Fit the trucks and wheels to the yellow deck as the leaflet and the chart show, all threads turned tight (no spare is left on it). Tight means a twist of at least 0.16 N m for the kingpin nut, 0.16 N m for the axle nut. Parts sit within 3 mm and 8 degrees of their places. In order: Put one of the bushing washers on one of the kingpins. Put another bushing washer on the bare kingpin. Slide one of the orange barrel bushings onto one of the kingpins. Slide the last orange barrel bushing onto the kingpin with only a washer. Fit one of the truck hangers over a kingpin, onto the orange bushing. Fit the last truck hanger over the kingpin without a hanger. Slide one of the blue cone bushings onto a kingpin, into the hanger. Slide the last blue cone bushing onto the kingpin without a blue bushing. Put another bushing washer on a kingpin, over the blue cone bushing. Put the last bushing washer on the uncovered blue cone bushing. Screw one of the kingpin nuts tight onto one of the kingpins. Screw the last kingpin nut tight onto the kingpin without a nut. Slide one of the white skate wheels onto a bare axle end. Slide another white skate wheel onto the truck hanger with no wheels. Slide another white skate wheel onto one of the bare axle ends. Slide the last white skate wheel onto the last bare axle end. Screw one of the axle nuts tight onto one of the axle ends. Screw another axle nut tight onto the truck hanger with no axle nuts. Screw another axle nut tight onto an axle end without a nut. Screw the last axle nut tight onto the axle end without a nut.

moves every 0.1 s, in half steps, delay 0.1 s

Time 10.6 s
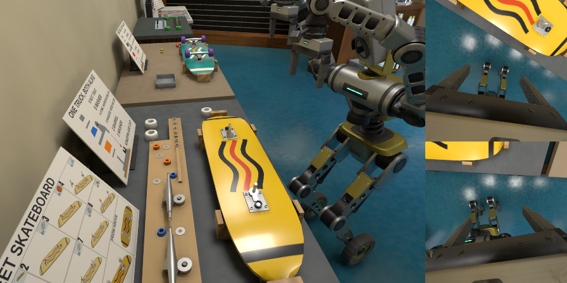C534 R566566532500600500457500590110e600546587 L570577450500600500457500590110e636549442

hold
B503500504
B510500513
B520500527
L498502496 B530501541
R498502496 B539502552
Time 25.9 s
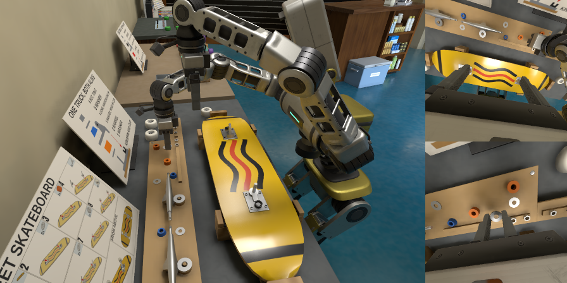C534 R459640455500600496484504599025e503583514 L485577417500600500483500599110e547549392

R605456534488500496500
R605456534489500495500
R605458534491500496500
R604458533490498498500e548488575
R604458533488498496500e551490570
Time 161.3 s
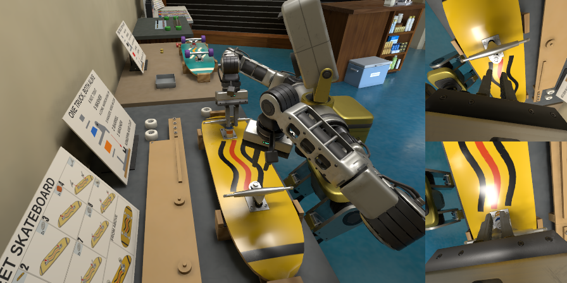C534 R516627466504597475401500483017e520590551 L529611387495597526407486534019e576591326

R499506526
R495510545
R486508534
R477508526
R479502502
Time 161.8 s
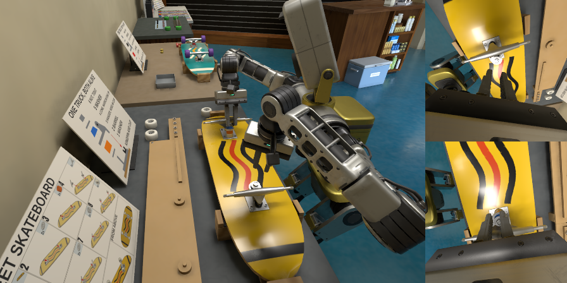C534 R515628469504596472402499482018e522592555 L530611386495596526407486534019e577591326

R496490468
R509488462
R515496486
R514506522
R502508540499496502500
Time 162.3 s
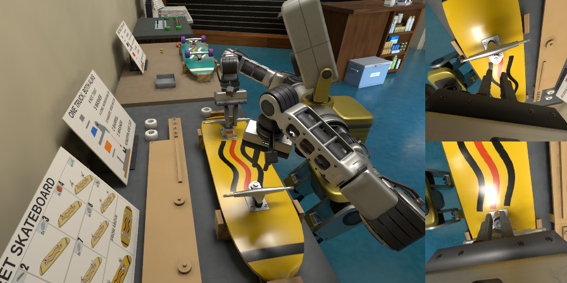C534 R515627467504597475401500483017e519590550 L529611387495597526407486534019e576591326

R493506524498476506500e514510522
R489506516502454511500e501506503
R492506512503436517500e493508495
R498502503499428519500e493512495
R501498498500452514500
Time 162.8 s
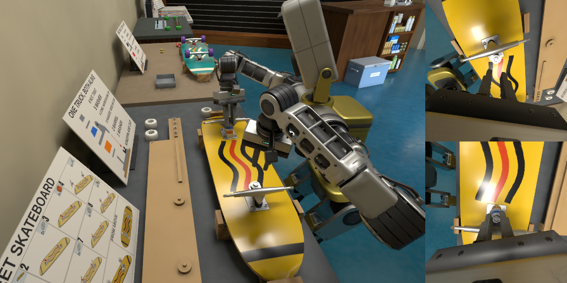C534 R514628471505597474415490448017e521593554 L529611387495597526407486534019e576591326

R500498500501482506500
hold
hold
R498500499498500499482
hold
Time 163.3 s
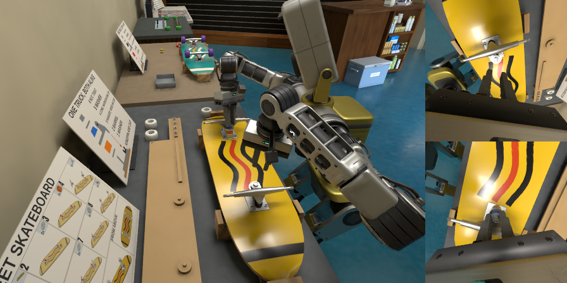C534 R515628471505597475424487436016e521594554 L529611387495597526407486534019e576591326

hold
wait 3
R496500502501524496500
R495500504502546490500
R495500504503558485500
R495500504502554487500
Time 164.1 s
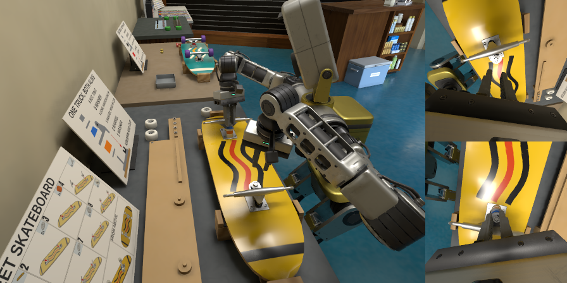C534 R514628471505597474417489445015e521594554 L529611387495597526407486534019e576591326

R498500503501534491500
R499500502502514497500
hold
hold
R499498502501518496500
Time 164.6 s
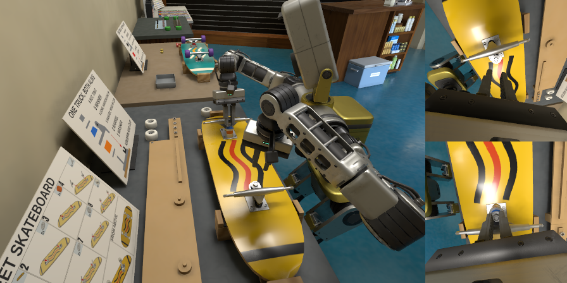C534 R514628472505597475404498473014e522593555 L529611387495597526407486534019e576591326

R497498501501536491500e505488503
R497498501502546490500
R497498501502544490500
R497498501500528493500
hold
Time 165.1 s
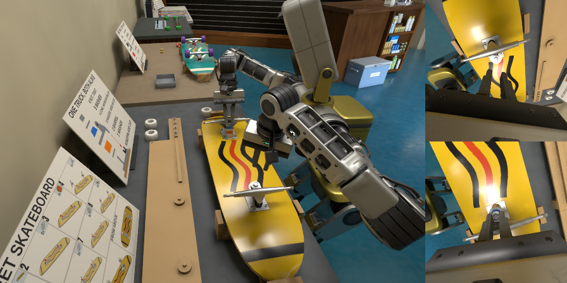C534 R514628472504597475400504497014e523591555 L529611387495597526407486534019e576591326

hold
R498498499501518496500
R497498501501534491500
R497498501502540490500
R497498501502538490500
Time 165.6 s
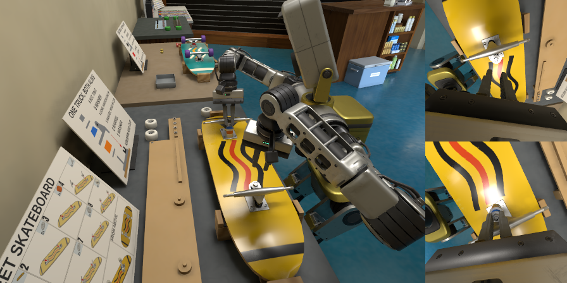C534 R513628472505597474402509516014e523591555 L529611387495597526407486534019e576591326

R497498501502526494500
hold
hold
R497498501500502500510
R497498501500502500505
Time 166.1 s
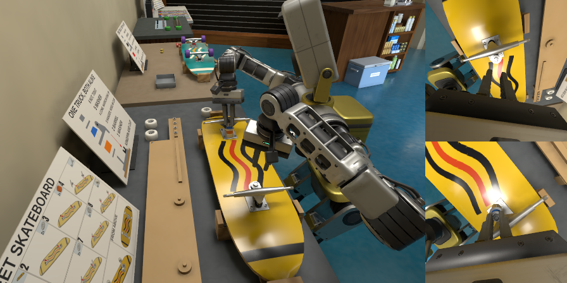C534 R513628472505597475407513534014e523590555 L529611387495597526407486534019e576591326

R502498501
R502486504
R500474507e509484504
R497470508
R500474507
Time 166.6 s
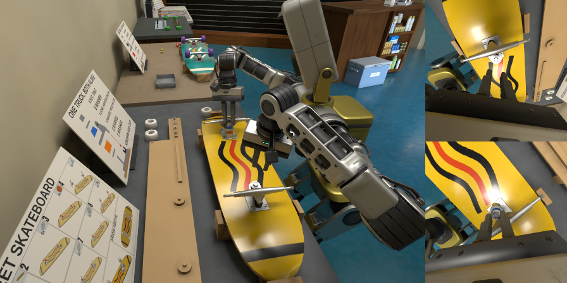C534 R513625473504597475407513534019e524588555 L529611387495597526407486534019e576591326

R499484504
hold
hold
hold
R500496500 L500496500
R500488500e500488500 L500486500e500486500
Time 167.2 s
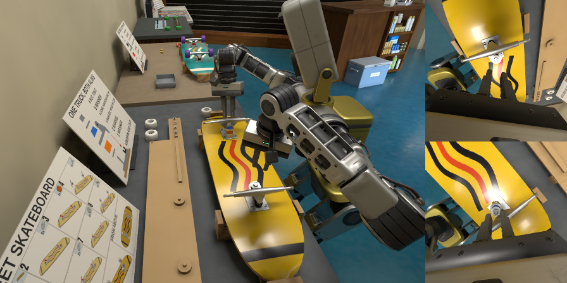C534 R513622474505597475407513534019e525587556 L529611387495597526407486534019e576591326

R500474500e500472500 L500474500e500472500
R500460500e500460500 L500460500e500460500
R500450500e500456500 L500450500e497454501
R500446500e501452498 L500446500e496452502
R500454500e500456500 L500454500e499456502
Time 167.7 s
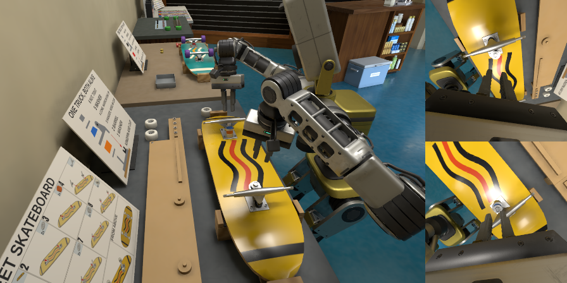C534 R513615473505597475407513534019e525579556 L529604387495597526407486534019e576583327

R500460500e500460500 L500460500e500458500
R500460500e500460500 L500460500e500458500
R500458500e500458500 L500460500e500458500
R500456500e500456500 L500456500e500456500
R500456500e500456500 L500456500e500456500
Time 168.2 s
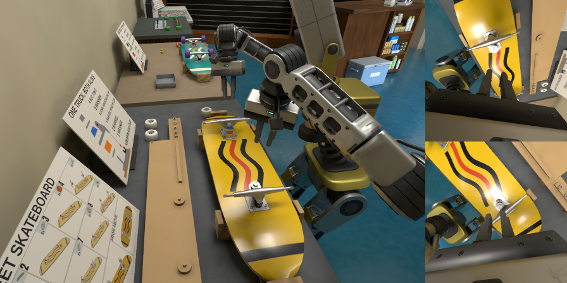C534 R513601474505597475407513534019e525568555 L529590387495597526407486534019e576571327

R500458500e500458500 L500458500e500458500
R501460498e500460500 L500460500e500460500
R501462498e500460500 L500462500e500460500
R500468500e501462503 L500468500e501462498
R499480502e501472503 L500480500e502472497
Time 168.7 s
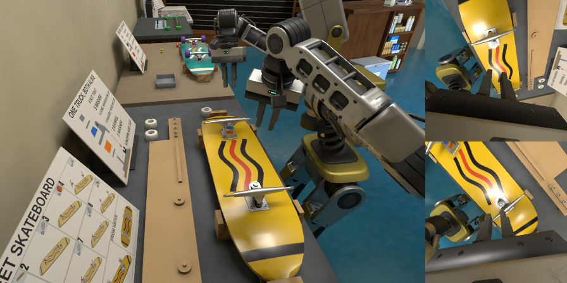C534 R513590473505597475407513534019e525556555 L529579387495597526407486534019e576560327

hold
R500500500
hold
hold
hold
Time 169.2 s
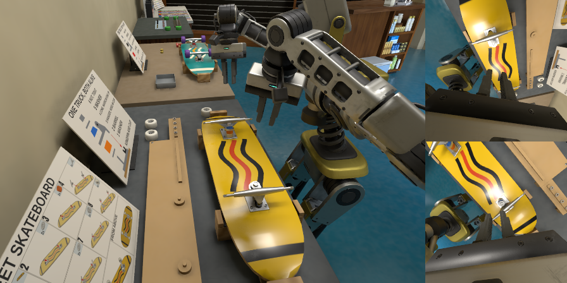C534 R513588473505597475407513534019e525553556 L529577387495597526407486534019e576557326

B498500501
B490500503
B477500505
B464500508
B452500511
B443499514
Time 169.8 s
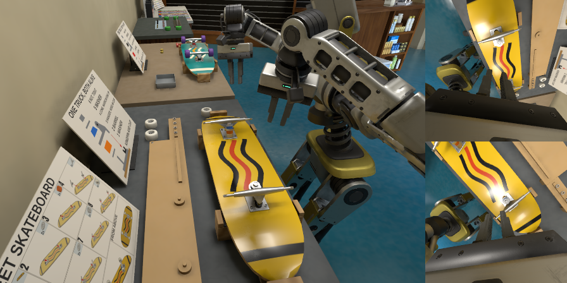C534 R518588473505597475407514533019e532553555 L536577386495597526407487533019e587557327

B438499515
B436499516
B437499516
B441499515
B448499512
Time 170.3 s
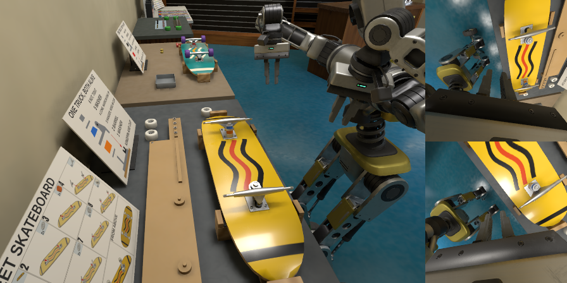C534 R549588472506597475405513528019e559553554 L571577386494597525405486528019e626557329

B458500510
B470500507
B484500504
hold
hold
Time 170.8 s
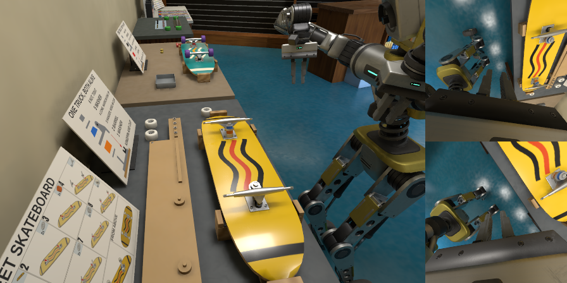C534 R572587472507597475404513525019e575553555 L597577387492597525404486524019e650557332

hold
hold
hold
hold
hold
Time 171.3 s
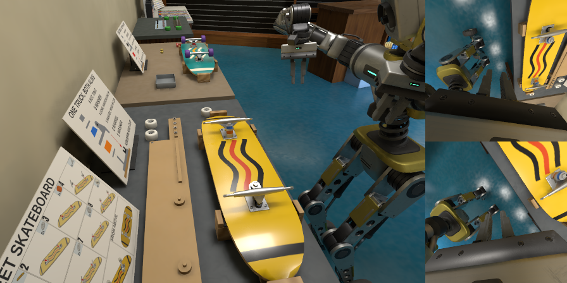C534 R572588472507597475404513525019e575553555 L597577387493597525404486524019e650557332

L493516483502492501540
L485532463505482503540
L477550442509474504540
L470560431511468505500
L467568421513464506500
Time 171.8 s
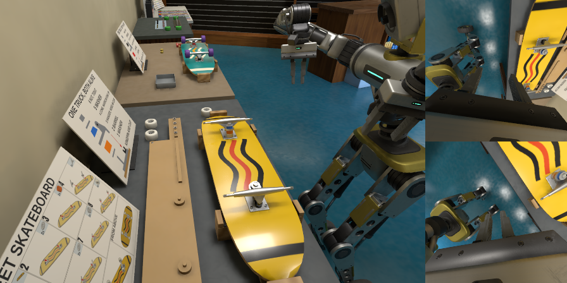C534 R572588472507597475404513525019e575553555 L594583380488595527402484513059e654564331

L465572417513462506500
L463574416514462507500
L463572416515462506500
L464572414517462504500
L464572414518462505500e522528508
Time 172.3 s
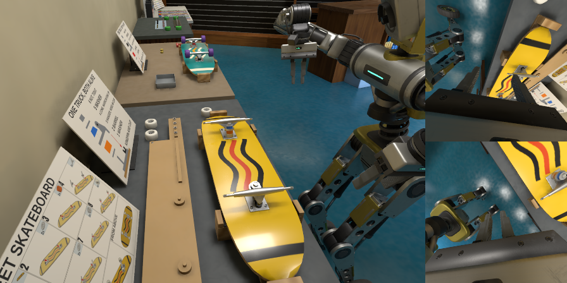C534 R572588472507597475404513525019e575553555 L585602359473590533405480477070e666579331

L463572416518462505500e514520505
L463570416521464505500e502506501
L466572416522464503500e492490497
L464570414521466505500e483476493
L463570416524466504500e464470489
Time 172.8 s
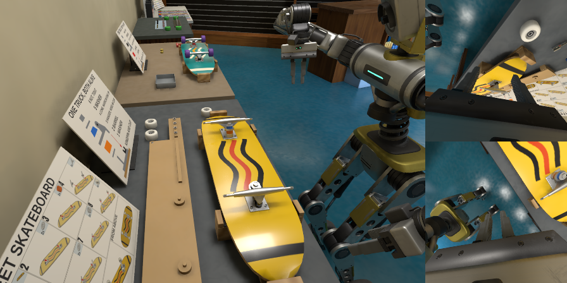C534 R572588472507597475404513525019e575553555 L575621336458582538419485444070e669581332

L462570418524466504500
L464564426522470503500
Re500498500 L467556438519476504500e431488494
L473544455513482502500
L481536472509488501500
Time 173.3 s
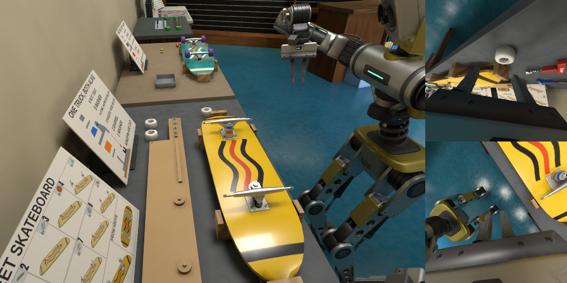C534 R572588472507597475404513525019e575553555 L566640315445572541438498421070e655575330

L487516486503494502500
L495504497
L498500499500498500500
hold
hold
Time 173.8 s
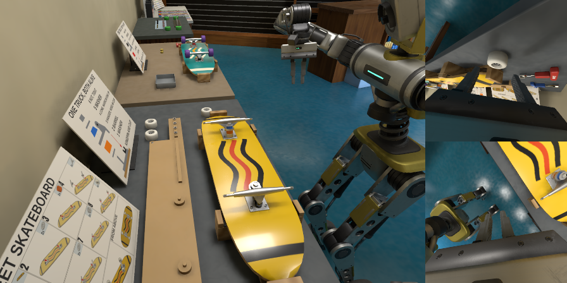C534 R572588472507597475404513525019e575553555 L564643313442571541442500419070e649576330

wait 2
L494512505
L488526511
L481536514
L481538514
L482538512
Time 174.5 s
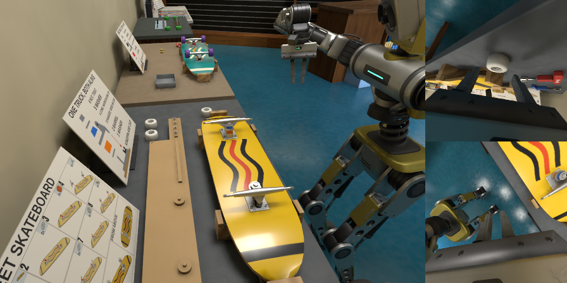C534 R572588472507597475404513525019e575553555 L562648314442571541442500419070e646577330

L485534511
L489528509
L491520506
L496512502
hold
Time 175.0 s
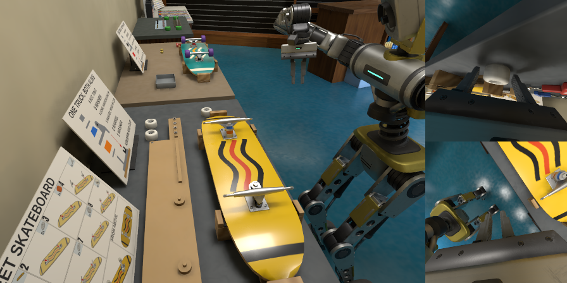C534 R572588472507597475404513525019e575553555 L558656317442571541442500418070e640580331

L500500500
hold
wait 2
L500500500500502500460
L500500500500502500460
L500500500500500500460
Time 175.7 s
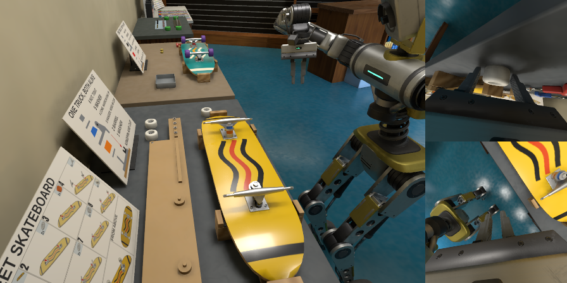C534 R572588472507597475404513525019e575553555 L558656317443571541441500419053e639580331

L500500500500500500490
L500492500500500500490
L500478500500500500490
L500456500
L501430503
L500416514494508508500
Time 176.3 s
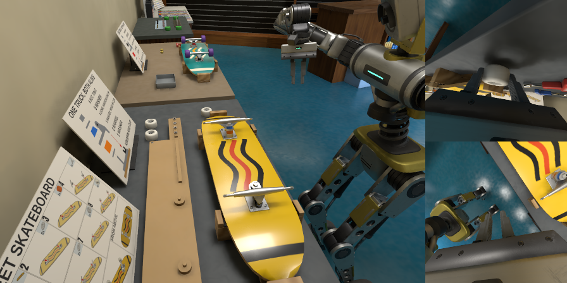C534 R572588472507597475404513525019e575553555 L558653317443571541442500419053e642578331

L497414537483520517500
L492426560471534528500
L490440581459544538500
L491452594453550543500
L491454598452552545500
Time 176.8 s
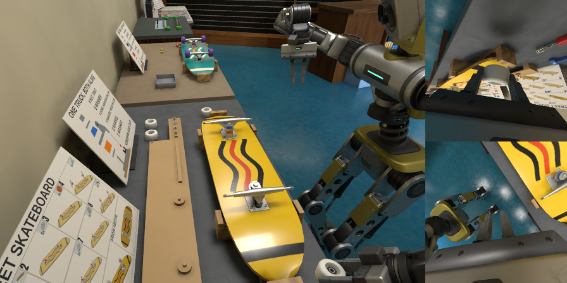C534 R572588472507597475404514525019e575553555 L557632329439568540428472437053e656575330

L492454599450550544500
L492454599448548544500
L492456599445548545500
L491456598443546543500
L491456598443544543500
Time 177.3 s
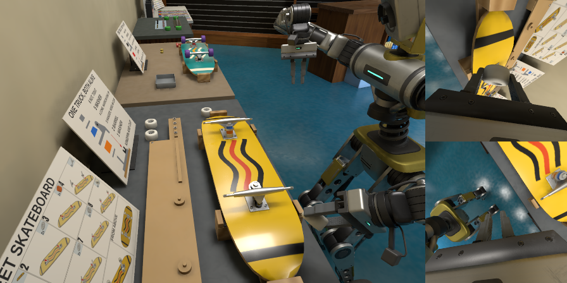C534 R572588472507597475404513525019e575553555 L554620355430560539434425497053e664576331

L492456599443544543500
L491460594445540540500
L492466585449536535500
L493476566458528529500
L495488545471518521500
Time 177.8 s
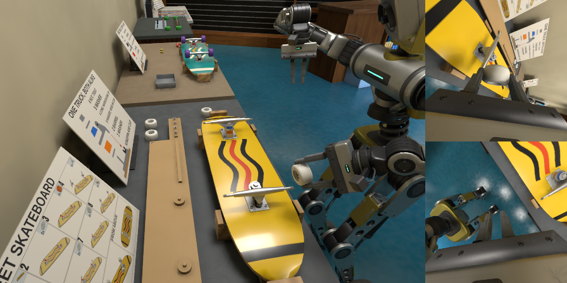C534 R572588472507597475404513525019e575553555 L552610378424553538470420552053e660575330

L499496526485510511500
L499500512492504504500
hold
hold
hold
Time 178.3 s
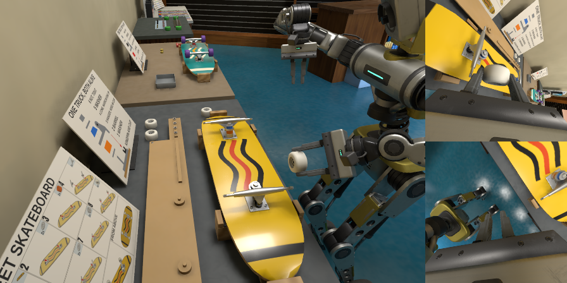C534 R572588472507597475404513525019e575553555 L551608387422550537488430570053e657574330

hold
hold
hold
L499500497
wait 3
L512518501
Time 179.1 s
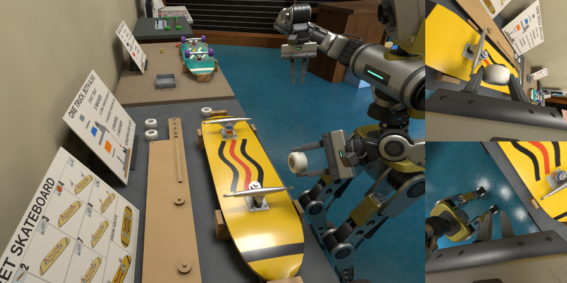C534 R572588472507597475404513525019e575553555 L551608387422550537488429570053e657574330

L523538502
L530554502502502501500
L530562502
L519564501500502500500
L506560499
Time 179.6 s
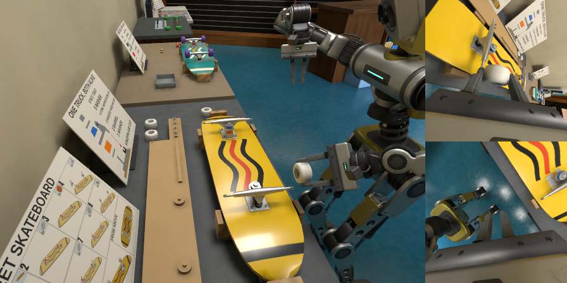C534 R572588472507597475404513525019e575553555 L556616387422549538489429569053e661576330

L498550499
L497538501
L496520499
L490506498
L487500498
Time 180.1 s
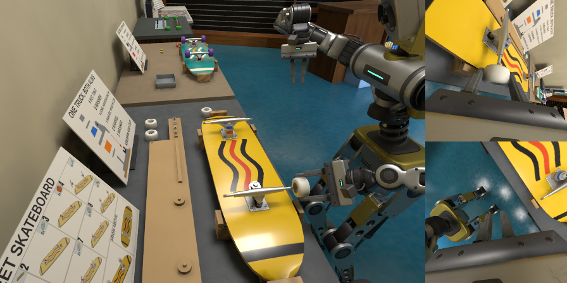C534 R572588472507597475404513525019e575553555 L557630387422550538489429570053e657577330

L485498497
L483498496
L484498499
L485498497
L489500495
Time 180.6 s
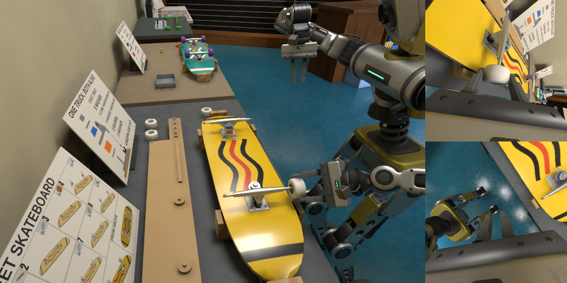C534 R572588472507597475404513525019e575553555 L554630386422550539489429569053e654577330

hold
hold
L489500495
L480500494
L476500493
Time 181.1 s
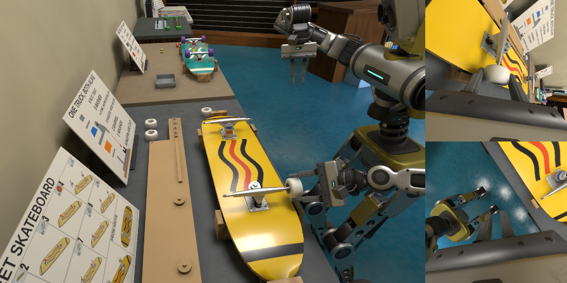C534 R572588472507597475404513525019e575553555 L552630386422549539489429570053e652577330

L478500492
L485500494
L491500496
L495500497
hold
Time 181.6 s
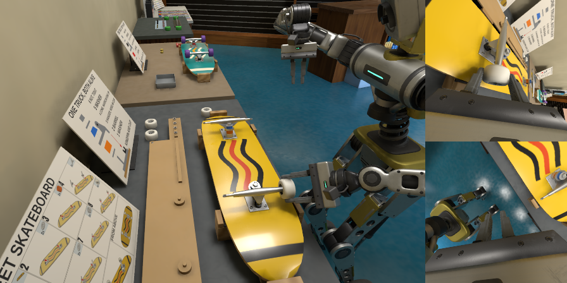C534 R572588472507597475404513525019e575553555 L547630385422550538489429570053e648577330

hold
L500500500500500500500
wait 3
R500500500500500500540 L498500499500500500512
R500500500500500500540
R500500500500500500537
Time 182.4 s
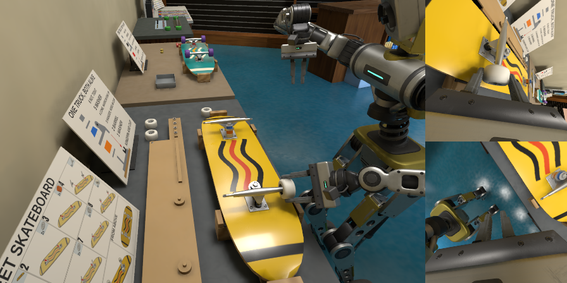C534 R572588472507597475404513525033e575553555 L547630385422550538489429570054e648577330

hold
R494504505500508500500 L504498498
R482512519499524497500 L510492492
R467524533498544496500 L522484486
R454534549496564495500 L535476481
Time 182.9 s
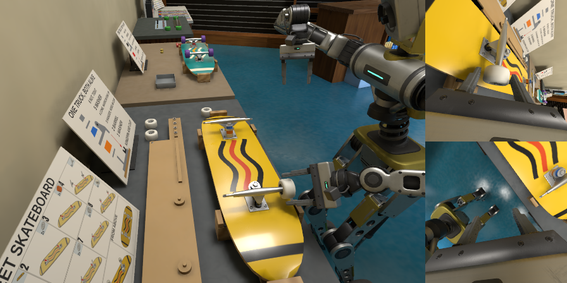C534 R570589473506597475406514532070e576553557 L548629384422550538489429570065e649576330

R446540557496576492500 L539464478
R440542563492582490500 L529446486
R437544566491586489500e550528554 L516432494500500500500
R437544566488586489500 L509428497
R438542564486584488500 L509432497
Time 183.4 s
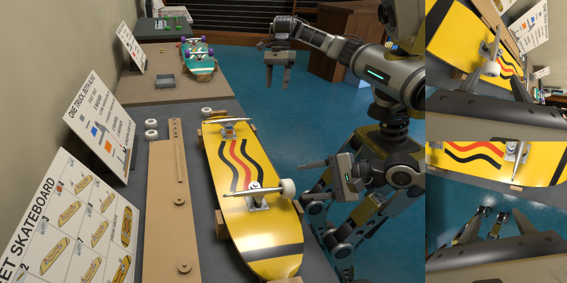C534 R556599489494595469449524583070e587561570 L556617380422550538489429570065e663576331

R438544564483584486500 L508446496
R437544566480584486500 L505464496
R437544566479584485500 L503482499
R437544566477582484500 L500494500
R438544564473580483500
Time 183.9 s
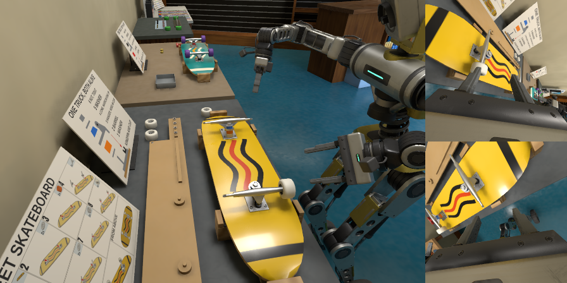C534 R541610504481592464517539591070e598569579 L558605380422550538489429570065e667577331

R437544566471580482500
R439542567469580481500
R438542564466578482500
R438542564465578481500e507506505
R437542566463576479500e497504501
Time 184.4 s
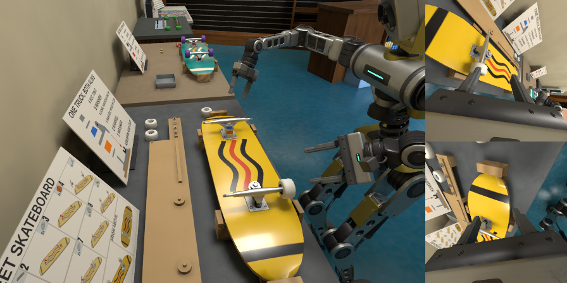C534 R524621522468586460577548541070e603574582 L557605380422550538489429570065e667577331

R437542566460574480500e490508498
R438544564458572480500e485512494
R438542564456572479500e478512490
R440540563456568479500
R444540556458560480500
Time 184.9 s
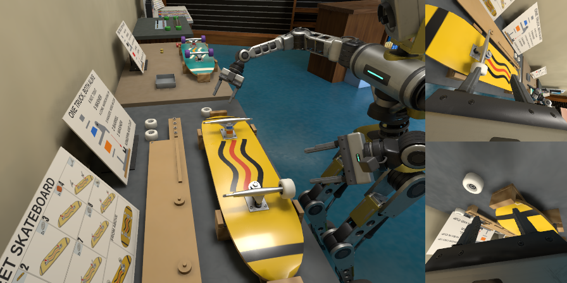C534 R508633539455578456588532465070e600576581 L557605380422550538489429570065e667577331

R452536545464548485500
R465530529475534490500
R479520517485520494500
hold
R497502501498502499500
